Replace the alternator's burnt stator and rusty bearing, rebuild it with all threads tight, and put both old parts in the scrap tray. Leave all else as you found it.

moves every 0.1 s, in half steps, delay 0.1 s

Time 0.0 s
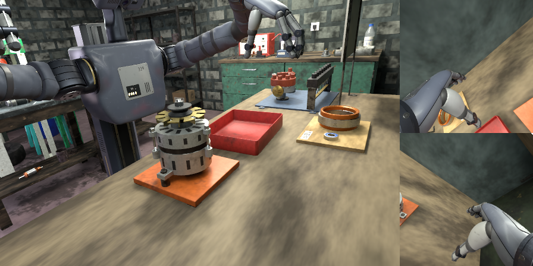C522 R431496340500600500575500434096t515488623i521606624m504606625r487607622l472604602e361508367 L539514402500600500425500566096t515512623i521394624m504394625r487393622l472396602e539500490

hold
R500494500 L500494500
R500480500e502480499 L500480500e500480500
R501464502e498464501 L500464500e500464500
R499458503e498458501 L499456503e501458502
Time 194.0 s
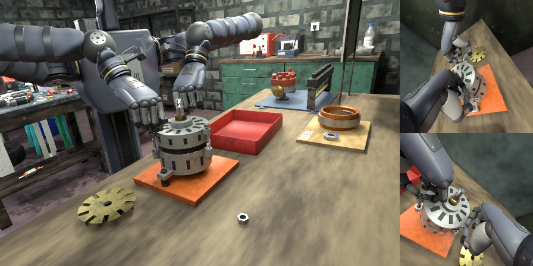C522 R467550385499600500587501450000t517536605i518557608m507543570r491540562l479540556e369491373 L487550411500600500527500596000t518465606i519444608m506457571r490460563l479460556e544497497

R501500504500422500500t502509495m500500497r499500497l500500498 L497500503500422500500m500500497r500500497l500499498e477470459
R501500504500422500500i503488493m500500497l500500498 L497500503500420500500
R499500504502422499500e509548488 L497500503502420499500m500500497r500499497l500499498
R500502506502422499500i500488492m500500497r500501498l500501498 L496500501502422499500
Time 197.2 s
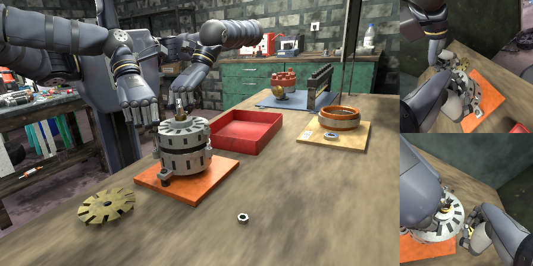C522 R466550386501600500539500408005t518532606i518562608m506543574r490540566l479539559e385481376 L486550411500600500580500560005t517467607i518438608m507457574r490460566l479461560e545507493

R499500503501554502500 L497500499500554500500
R501500502500502500500i501495500e504496505 L499500498499504498500i500505500
R500500500502448499500t500497500i500495500e452500492 L500500500499448498500t500502500i500501500
R497500499502412499500t500500498i500497498m500500499 L501500502499412498500t501498497i501504497m500500499r500500499l500500499
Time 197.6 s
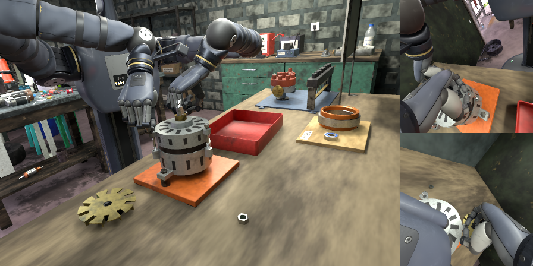C522 R467550386500600500501500400000t517536607i519558608m506543574r490540566l479539559e396480378 L486550411500600500597500525000t517464607i518442608m507457574r490460566l479461560e541513485

R497500499500406500500t501505496i501493495m500500497r500500497l500500498 L501500502500406500500t502493495i502508495m500500497r500500497l500500497e518448555
R500500500500412500500t501510495i502490493l501500497e415526488 L501500502498412501500t502490494i502510494
R503500501500416500500m500500497r500500497 L501498504498416501500m500500497r500500497l501500497
R501500504500418500500t501510496i502488494m500500497r500500497l501501497e437520497 L499498504500420500500t501489495i502510495m500500497r500500497
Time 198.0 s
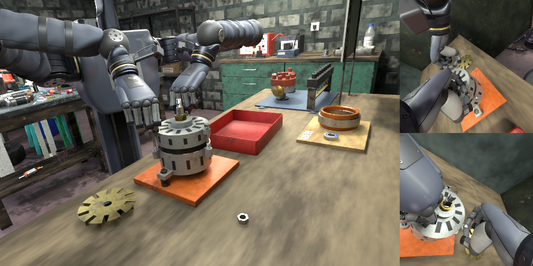C522 R466550385500600500561501421000t518536605i518557608m506544572r490540563l479539558e378484374 L486550411500600500561500579000t518465606i519443607m507457571r490460563l479461557e545503496

R501500504499418498500m500500497e443514501 L499498503500420500500m500500497l501499498
R501500504501420497500m500500497r500500497l500500498 L497498503500422500500m500500497r500500497l500500498
R501500504502424499500i503488493m500500497r500500497l500500498 L497500503500424500500m500500497l500500498e479468465
R501502504500426500500 L497500503500424500500t503489494i500511493m500500497r500499497l500500498
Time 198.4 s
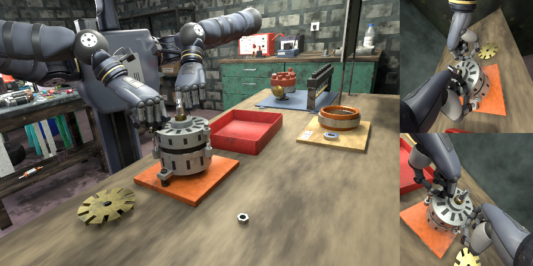C522 R467550385500600500596500471000t517536606i518557609m506544568r490540560l479540555e366488374 L487550411500600500506500600000t516465606i521443608m507457567r490460560l479460555e543494495

R501502504500424500500m500500497r499501498l500501498e501556485 L497500503500422500500
R499502504500422500500e512580481 L494500502502422499500m500499498l500499498
R499502504503418501500e529586481 L494500502502418499500e451474430
R499502504503406501500t505510495i496489492m500501498r500501499l500501499 L494500502502406499500t505489495i496511493m500499498r499499499
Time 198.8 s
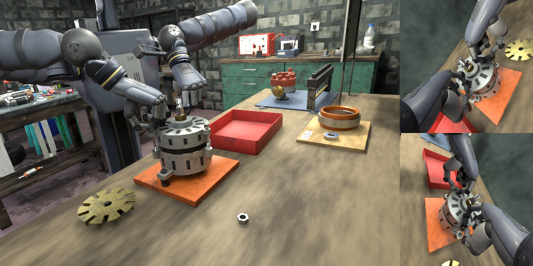C522 R468550385500600499596500527000t515537605i525555608m506544565r490541558l479541552e366499371 L487550412499600500450500587000t515464605i525445608m507456564r490459557l479460552e537489485

R499502504503396501500 L494500500502396499500e433486416
R499502503500392500500 L494500502504392499500e428482424
R499504503501390502500t504510495i503489493r500501499 L496502501504392499500r500498499l500499499e416458437
R497504503501390502500 L494502502504390499500e412448451
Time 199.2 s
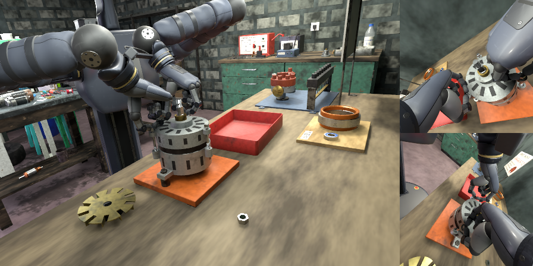C522 R468550385500600499552500585000t517537606i518557609m506545563r490542557l478542551e380509369 L486550412499600499405499530000t516463605i521444609m507455562r490458556l478459551e524484469

R497504503501404502500 L494502502502404499500e423460464
R496504501501444502500i497488492 L496502499502446499500
L496502499502482499500
R498504501
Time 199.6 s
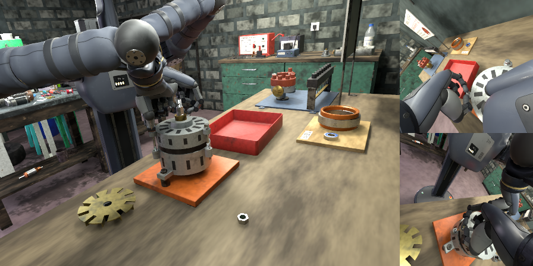C522 R468550386501600500490500600000t517537605i524556608m506545563r490542556l478542551e398510371 L486550412500600500406500466000t517463605i521444609m507455562r490457556l478458551e509476461

Rt504510495i502489494
Rt502507497i501493496 L496502499501502502500t503493497i499509494
Rt500502499i500498499 Lt501498499i500502499
R499504498501514502500t500499500i500501500e489498498 L497502499501516502500t500501500i501499500
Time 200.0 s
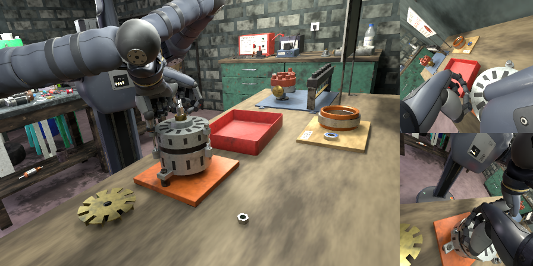C522 R468550386501600500489500599000t518536605i518557608m506545563r490542556l478542551e398510371 L486550412501600499406500465000t517463605i520443609m507455562r490457556l478458551e509476461

R499504496501556502500t500497500i500503500 L499502498503556501500t499503500i501498500
R499504496500592500500t500496500i500504500e412496487 L499502498502592499500t500504500i501496500e533482539
R497500497500606500500t500497500 L500500500500606500500t500504501
R497498499500610500500t500499500i499501500 L501498502500608500500t500501501i500497500m500501503r500502502l500501502e561492563
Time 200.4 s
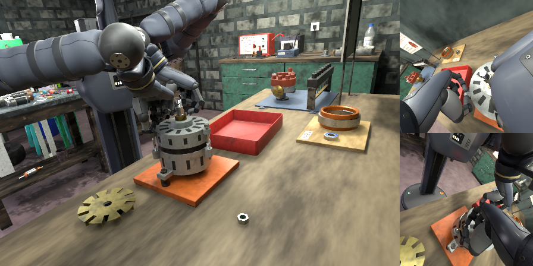C522 R468551385500600500526500597004t518533605i518560608m506545563r490542556l478542551e388509370 L486550412500600500400500502003t517466605i521441609m507455562r490457556l478458551e513474465

R500498500500608500500t500501500 L503498501500604500500i498499500m500501506r500501504l500501503
R500498500499604498500e422466509 L504500501500600500500m500500507r500503504l501502506e567512574
R498500501501594497500i500501500m500500502r500499501l500499501e441454513 L502502499498592501500i498500499m500500506r500501506l501501504
R496498501501584497500t500499501m500499506r500497503l500498504 L502500499498584501500m500500506r500501503l500500502
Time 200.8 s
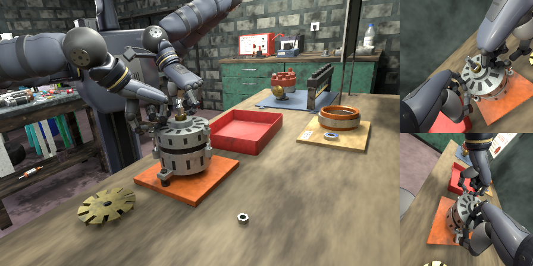C522 R467550385499600499587501548005t518533605i518561608m506545563r490542556l478542551e369504370 L486550412500600501432500573005t517467606i519438609m507456568r490459559l478460554e527474480

R496498501502580499500r500498506l500499503 L502500499500580500500t500501500r500500502l500500502
R498500501502578499500m500500506l501499505 L503500497501578502500r500500502e534518554
R500500500500578500500m500500506r500500503e511460507 L503500497501576502500
R500498500500576500500m500500502r500500502l501499504 L501498497498574501500r500500502l501500501
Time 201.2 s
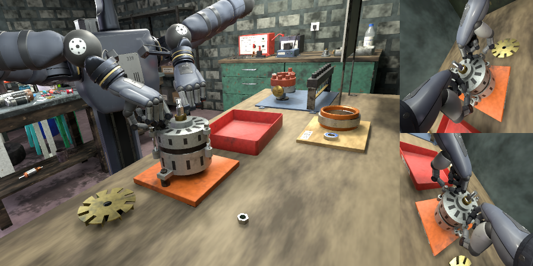C522 R467550385500600500599500489005t518532606i518562608m506544569r490540561l478540555e364496372 L486550412500600501487500599005t517468606i518438608m507456574r490460563l478460557e537479493

R500498500500574500500m500500502r500500502l500500502e537468504 L500500500500572500500r500500502l501500501
R500500500500572500500m500500502r500500502l500500502 L501500497500570500500e522550507
R498502501500574500500r500500502 L501500496500574500500l500501501e528586496
R501500502500576500500r500500502 L499502498500578500500e524610483
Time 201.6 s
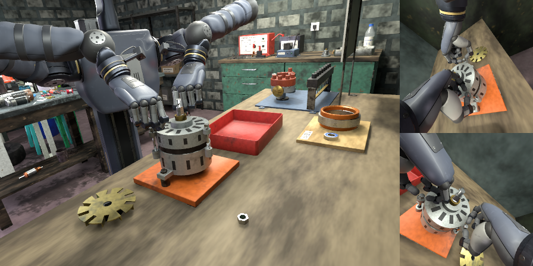C522 R466550385500600500579500438006t518532606i518562608m506543573r490540564l479539559e371489373 L486550411500600500540500592006t517468606i518438608m507456574r490460566l479460559e542487497

R501500502500580500500 L500502500500580500500e510614469
R501500504501590502500 L500502500500590500500e493598451
R499500503501598502500t500502500i500497500 L499502498500600500500t501498500i500502500
R499502503500570500500t500505500i501495500 L497500499498572501500t500495500i500505500
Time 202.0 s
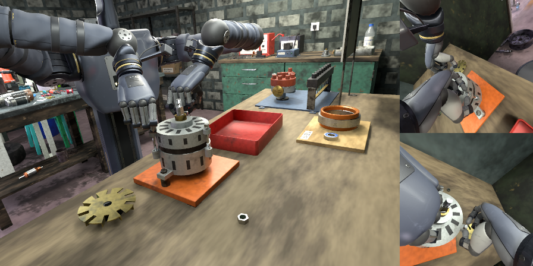C522 R466550385500600500529500404006t518532606i518562608m506543574r490540566l479539560e388484375 L486550411500600501586500551006t517468606i518438608m507456574r490460566l478461559e544510490

Ri501495500 L497500499498526501500
R498500501503470501500t500501500i501494499 L498500501499468498500t500497500i500505500
R500498500501422502500t500497500i500495500e424510485 L501500502501420497500t500502499i500501499e525472553
R499498498500406500500t500501498i500496497r500500499l500500499 L501498502500406500500t501497497i501504497m500500499r500500499l500499499e521448558
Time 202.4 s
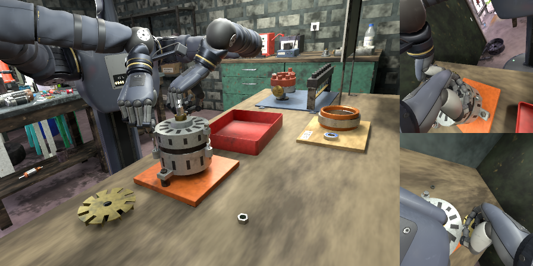C522 R466550386500600500508500400000t518535607i519557608m506543574r490540566l479539560e394483376 L486550411500600500595500532000t517464607i518443608m507456574r490460566l478461559e542513486

R498500501500410500500t500507496i501493495m500500497r500500497l500500497 L501498502498410501500t502492495i502508495m500500497r500500497l501500497
R501500502500414500500t501511494i502489492l501500497e418524491 L501498504498416501500t502490495i502509495l501499497
R501500502500416500500t501509496m500500497r500500497 L499500504500418500500m500500497r500500497
R501500502502418499500t502510496i503488493m500500497r500500497l501501498e439514501 L497500503500420500500t502489494i502510495m500500497r500500497l501500498e489446498
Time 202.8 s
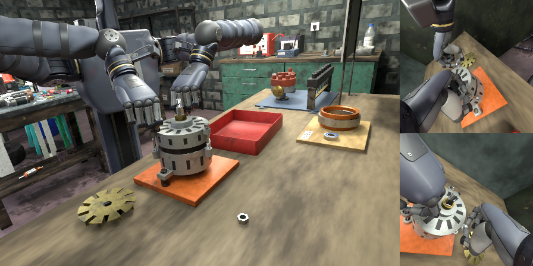C522 R466550385499600500568500427000t517536605i518557608m506544572r490540564l479539557e375488373 L487550411500600500554500584000t517465606i519443607m507456571r490460563l479461557e545502497

R501500502502420499500m500500497r500500497l501500498 L497500503500420500500i501510495m500500497l500500498
R501500502501422497500m500500497r500500497l500500498 L497500503500422500500m500500497r500500497l500500498
R501500502501424497500m500500497r500500497l500500498 L495500504500424500500e474468458
R501500502500424500500 L497500503502424499500m500500497r500499497l500499498
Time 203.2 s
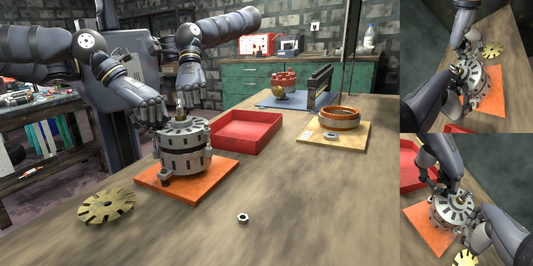C522 R467550385499600500598501479000t517536605i518557608m506544568r490540560l479540555e365492373 L487550411500600500497500600000t517465606i519444607m507456568r490460560l479460554e543493494

R499500503500424500500m500500497r500501498l500501498e509548488 L494500502502424499500
R499500503502422499500 L494500502501422497500m500500497l500499498
R499502503502412499500 L494500500502414499500m500499498r500499498
R499502503500402500500i503487492m500501498r499501499l500501499 L494500500502402499500e439484420
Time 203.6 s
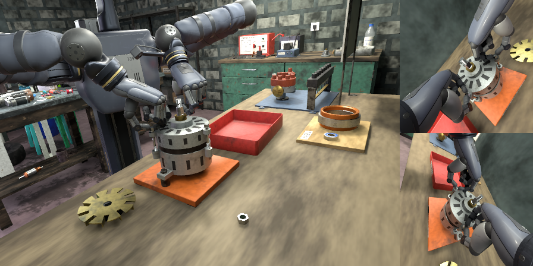C522 R468550385499600500594501535000t517536606i518557609m506544565r491540558l479540552e367501371 L487550412499600500443500582000t517465606i519444607m507456564r490459558l478459552e535487483

R499502503500396500500 L494500500502396499500
R497502503500392500500e593516498 L493500498502392499500r499498499l500499499e424476430
R497502503500390500500r500502499 L493502498504392499500e411450443
R497502503501392502500t502508496i502488493r500501499 L492500496504392499500t502490495i502509495e409444454
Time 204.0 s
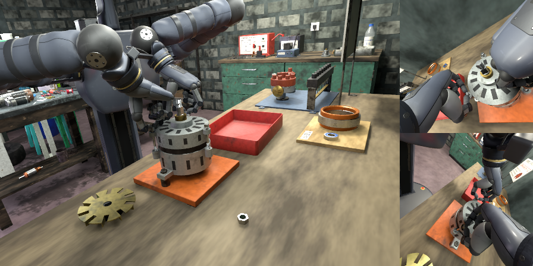C522 R468550385500600500543500590000t517536606i518557609m506545563r490541557l478541552e383507369 L486550413499600499402499520000t517465606i519444607m507455563r490458556l478459551e522484467

R496502501501424502500t501504498i501495497 L494500496502422499500t501495498i501504498r500501500e436466470
Rt501500500i500501500r500499501 Lt500501500i500500499l500501501
R497502497498526501500t501499500i500503500 L497500497500526500500t500502500i499499500
R497502497498576501500t501497500i500504500 L499502496502576499500t500504500i499497500
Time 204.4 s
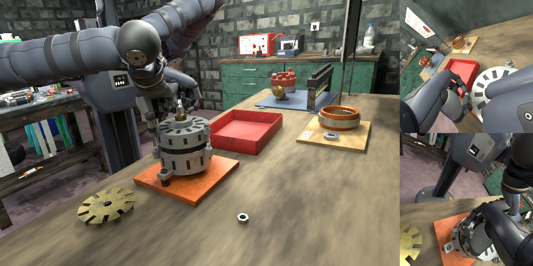C522 R468550386500600501490499599000t516535606i518557609m506545563r490542556l478542551e397507371 L486550413500600499406500466000t517464606i519443608m507455563r490458556l478458551e509476461

R497500497500602500500t500497500e402496488 L500500500502602499500e542482546
R497498497500610500500t500498500 L501498502500608500500t501501500
R499498498500610500500t500500501i499502500m500500502r500500501l500499501e405478502 L501498502500606500500
R502498499499608498500t500501500 L503500501500604500500i500499500m500501504r500501502l501500501
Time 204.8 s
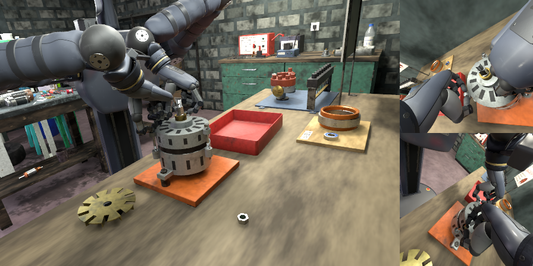C522 R467550385499600500553501585005t517532605i518561609m506545563r490541557l478541551e380506369 L486550412500600500406500533005t517468606i518440608m507455563r490458556l478459551e518473470

R500498500499598498500l500500501e435458513 L504500501500596500500t500500501m500501507r500501506l501500503e564516572
R498498501501586497500i500500499m500499505r500498503l500500503 L504500499500584500500i500499500m500501507r500501505l501501503
R497498499501580497500t501499500m500500506r500498503 L501500497500578500500i500499500m499500506l501502505
R497500499500576500500t501499501m500500506r500500506l500500503e487458511 L501500497501576502500m499500504r500500502e541524555
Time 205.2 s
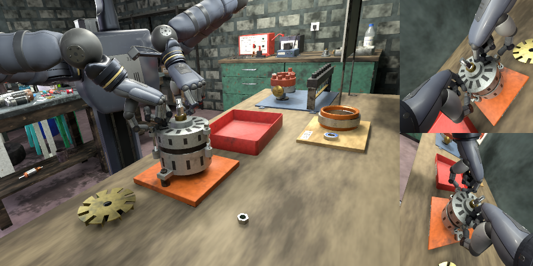C522 R467550385500600500596500527005t517533606i518562608m506544566r490541559l478541553e366498371 L486550412501600500451500587005t517467606i518439608m507457570r490459561l478459554e531476485

R498500501500576500500m500500505r500501504 L501500497501574502500r500500502l500501504e529512551
R499498503500576500500r500501503l500500502e519454510 L502500499498574501500r500500502l500500502
R499498503500574500500r500500502 L502500499498572501500m500500501r500500502l500500502
R500498500500572500500m500500501r500500502 L501500497500570500500r500500502
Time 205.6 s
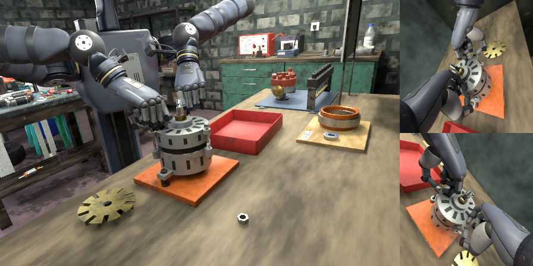C522 R467550385500600500596500470006t518532606i518562608m506544573r490540564l478541557e366489374 L486550411500600500506500600005t517468607i518438608m506457573r490459563l478461559e538480495

R500502500500572500500m500500501l501498502e550472503 L501500496500570500500r500500502e525562504
R500500500500574500500 L499500496500574500500e527594492
R500500500500578500500l501500501 L500502500500580500500e520614478
R501500502500582500500l500500501 L500502500500584500500e506616464
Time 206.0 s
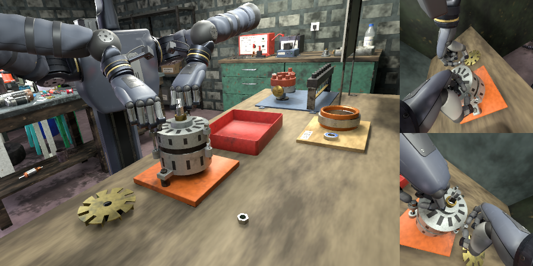C522 R466550385500600500566500425006t518532607i518562608m506543574r490540566l478539559e376483375 L486550411500600500556500583005t517468607i518438608m506457574r490460566l478461560e544494497

R501500502500594500500 L499502498500594500500
R499500503500594500500t500505500i501495500e593484522 L497500499500594500500t500495500i500505500
R499502503501558502500 L497498499498558501500
R499500503501508502500i501495500 L498500501500510500500i500505500
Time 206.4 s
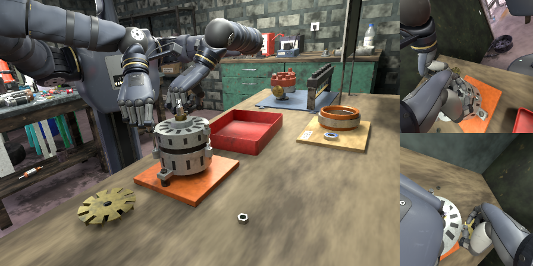C522 R466550386500600499506499400004t518533607i518561608m506544574r490540566l478539560e394479378 L486550411500600500595500530003t517466607i518439608m506457574r490460566l478461560e542512486

R500500500502452499500t500497500i500495500 L501500502499454498500t500503500
R499500498502414499500t500499499i500498499e417514481 L500500500499414498500t501499497i501504497m500500499r500500499l500500499
R497500499500406500500t501505496i501494496m500500498r500500498l501500498 L501500502500404500500t502494495i502508495m500500497r500500497l501500497e522454560
R501500502500412500500t501511494i502491494m500500497r500500497 L501498504500410500500t501489494i502510494m500500497
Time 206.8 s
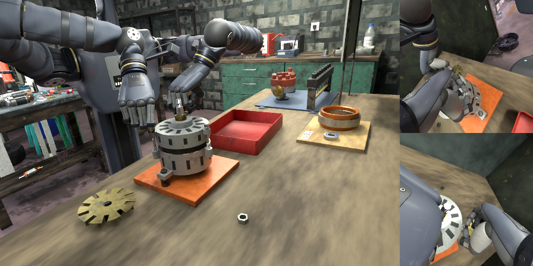C522 R466550385500600500531500405002t518533607i518557609m506544574r490540566l478539560e388480377 L486550411500600500585499553001t517466606i518443608m506457574r490460566l478461560e544510491

R501500502500416500500i502490494m500500497r500500497l501501497 L499498504498416501500m500500497r500500497l501499497
R501500502500418500500t501510495i502488493m500500497r500500497e431524497 L499498503498418501500i502510495m500500497r500500497l501499497e495444510
R501500502502418499500t501510496m500500497r500500497l501500498e443514501 L499500503500420500500t503489495m500500497
R501500504501420497500m500500497r500500497l500500498 L497500503500422500500m500500497r500500497l500500498
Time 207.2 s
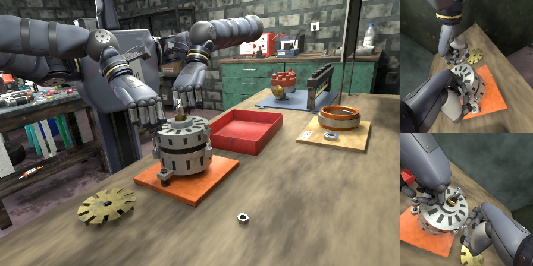C522 R467550385499600500582501442000t518536605i520557608m506544570r490540563l479540557e371485374 L487550411500600501536500593000t516465605i519444607m506457569r490460562l479460556e545499497

R501500502501424497500t501509496m500500497r500500497l500500498 L495500504499424498500m500500497l500500498e480466467
R501500502502428499500 L495500504499426498500i500510494m500500497r500499497l500500498
R501500502500426500500m500500497r500501497l500501498e497552486 L494500502500426500500
R501500502499424498500e510574481 L494500502500424500500t504489494m500499498l500499498
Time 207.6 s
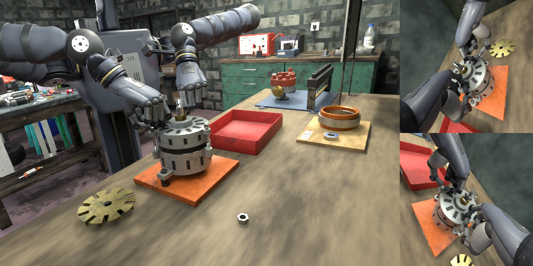C522 R467550385499600500600501496000t517537605i524556608m507544567r490540559l479540554e365490374 L487550412500600500479500598000t516464606i521444608m506457566r490459558l479460553e541491491

R501502502500420500500e525584480 L492500501499420498500e455472433
R499502503500408500500t503509495m500501498r499501498l500501498 L492502501499410498500r499499499e442474423
R499502503500398500500e568546488 L491502499500398500500m500499499l500499499e434482417
R499502503500392500500 L491502499502392499500e428486420
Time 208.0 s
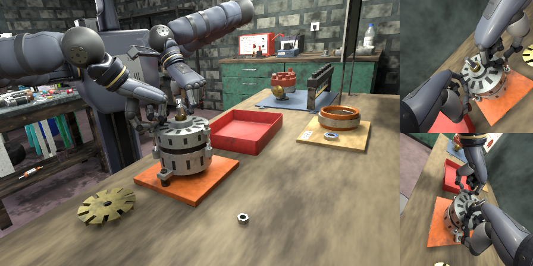C522 R468550385500600500584501555000t516536606i524556608m507544564r490541557l478541552e370505370 L487550412499600500427500568000t516464606i522444608m506456564r490458557l479459551e532486478

R498502501500390500500t504510495i497489492r500502499 L490502497501392497500e416462432
R498502501500390500500 L492502496501390497500e409446448
R498502501500398500500e594492513 L492500495501398497500t505489495r500499499e417456460
R498502501500438500500 L494500494500436500500e449476476
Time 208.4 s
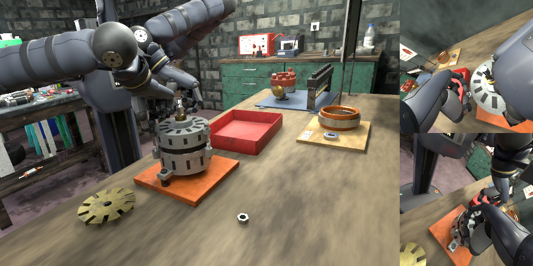C522 R468550386500600500517500599000t517536606i524555608m507545563r490543555l478542551e390510370 L486550413500600500400500493000t516464605i523444608m506455563r490458556l478458551e515479464

R497502499498478501500 L496500495500476500500
L498502494
Rt504510495i497488492 Lt505490494i498512492
Rt504508496i497489492 L498502494t504493496i498509495
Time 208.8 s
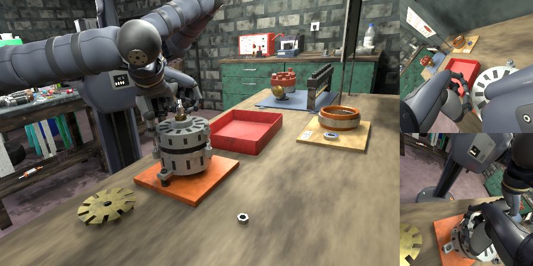C522 R468550386500600501489499599000t517536606i524555608m507545563r490543555l478542551e398509371 L486550413500600501406500465000t517463606i523444608m506455563r490457556l478458550e509476461

Rt501503499i499497498 Lt501497499i498503498
R499502496498510501500t500499500i503500500 L499502496500510500500t499501500i500499500
R498502494498546501500t500498500i504502500 L501502497500546500500t499502500i502498500
R498502494500586500500t500496500i502503500e417502488 L501502497498586501500t499504501i501497500
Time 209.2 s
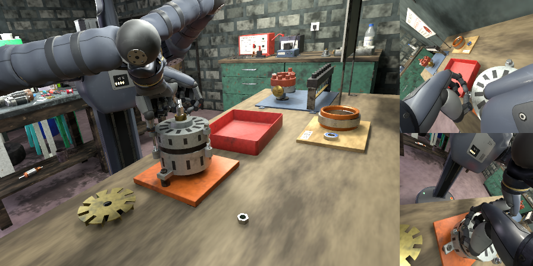C522 R468550386500600500491500600000t517535606i522556608m507545563r490543555l478542551e397508371 L486550413500600500405500468000t517463605i521443608m506455563r490457556l478458550e509475461

R497502497499606498500t500497500i502503500 L502500499498604501500t500504501i501497500
R497498499499610498500t500499500i499504500m500499503r500498502l500499502e397486497 L503498501500608500500i499497500m500501503r500501502l500501502e557490563
R499498498499608498500i497503500m500499505r500498504l500498504 L503500501500606500500i498498500m500500506r500501504l500501503
R499498498499606498500i496502500m500499507l500499503e421468510 L503500501500602500500t501500500i497499500m500500506r500503505l501502506e566510572
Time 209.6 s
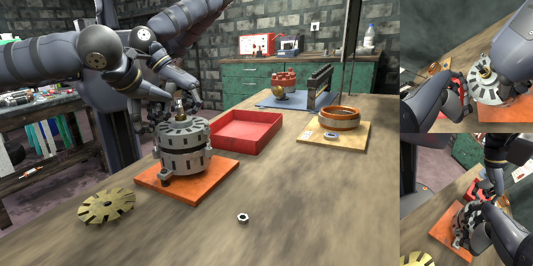C522 R467550385499600499559501581005t517532606i525560608m507544564r490543556l478541551e378508369 L486550412500600500408499538005t517467606i523439608m506455564r490458556l478459551e519473472

R500498500501596497500i497501500m500500506r500499506l501499505e441454513 L502500499498594501500m500500506r500501506l500501504
R498498501501586497500i497500500m500500505r500499505 L502500499498586501500i498500500m500501505r500500504l500500502
R498498501501580497500t500500501m500500503r500499504l501499504 L502500499500580500500i498500500m500501504r500500504l500500502
R498498501500578500500i498500500m500500502r500500502l500500502 L503500497500578500500r500500502e534516554
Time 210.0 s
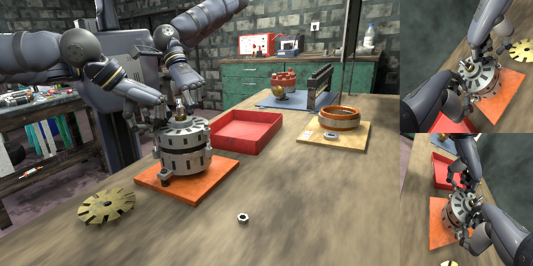C522 R467550385499600500598501521005t517532606i520562608m507543572r490540563l479539557e365499371 L486550412500600500456500590005t517467606i520438608m506456572r490459563l478460556e533477486

R497500499500578500500r500500502e507458508 L503502497500578500500r500500502
R498500501500578500500 L501498497498576501500r500500501l501500502
R501498502500574500500 L502500499499572503500
R500500500500572500500e546472503 L501500497500570500500
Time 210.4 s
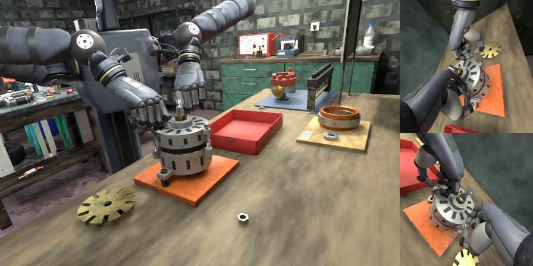C522 R466550385500600500593500464006t517532607i518562608m507543574r490540565l478539559e366492373 L486550412500600500513500599005t517467606i518438608m506457574r490460566l478460558e539482496

R500500500500572500500 L501500497500572500500e525576497
R500500500500576500500 L499500498500576500500e524606483
R501500502500580500500m500500501 L502502499500580500500e512614468
R501500502500588500500 L500502500500588500500e495602451
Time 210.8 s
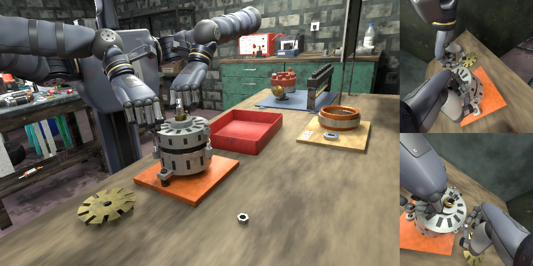C522 R466550385500600500561500420006t517532607i518562608m507543574r490540566l478539559e378486374 L486550411500600500562500578005t517467606i518438608m506457574r490460566l479460559e544497496

R499500503500600500500t500501500i500499500l501500501 L497502499500598500500i500501500
R499500503500578500500t500505500i500495500 L497500499498578501500t500495500i500505500
R501500502501534502500 L497500499498536501500
R499500503503480501500i501495500e485498499 L498500501499480498500i501506500
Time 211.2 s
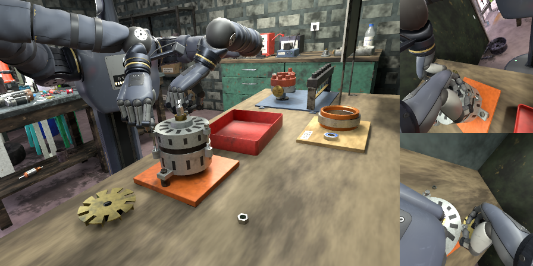C522 R466550385501600499501499400003t517534607i518560608m507543574r490540566l479539560e395482377 L486550411499600500597501525003t518466606i518440608m506457574r490460566l479460559e542513485

R500500500502430499500t500497499i500495500 L501500502501428497500t500503500i500501499
R499500498500406500500t501500498i501497498m500500499l500500499 L501500502499408498500t501498498i501504497m500500499r500500499l500500499e524460561
R497500499500408500500t501505496i501494495m500500497r500500498l500500497 L501500502500410500500t502493495i502508494m500500497r500500497l500500497e517446553
R501500502500414500500t501510495i502490493r500500497 L503498501498414501500t502489494i502510494
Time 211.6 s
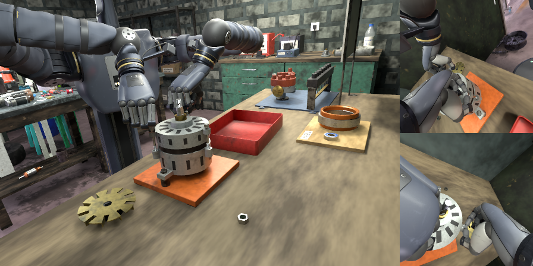C522 R466550385500600500539500408001t517534606i518557609m507543574r490540566l479539560e385484375 L486550411501600500580499560001t517465606i519443608m506457574r490460566l479460559e544509492

R503500503500416500500m500500497r500500497l501500497e426526495 L501498504498416501500m500500497r500500497l501499498
R501500504499418498500t501509496i502488493m500500497r500500497e437514502 L499498504498418501500i502511495m500500497r500500497l501499498e491448503
R501500504501420497500m500500497r500500497l501500498 L499498503500420500500t501489495m500500497l501499498
R501500504502422499500m500500497r500500497l500500498 L497498503500422500500t501489494m500500497r500500497l500500498e482460473
